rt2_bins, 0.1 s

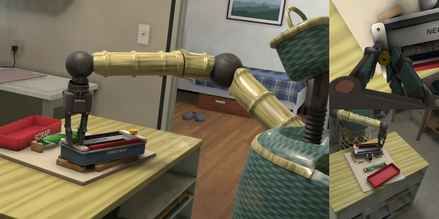R 737 199 113, 0 -1 -100, -39 -92 1, 21. Camera -547 1063 575, 70 -68 -22, -67 -73 11

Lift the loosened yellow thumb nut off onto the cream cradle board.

0 128 126 128 128 128 136 255
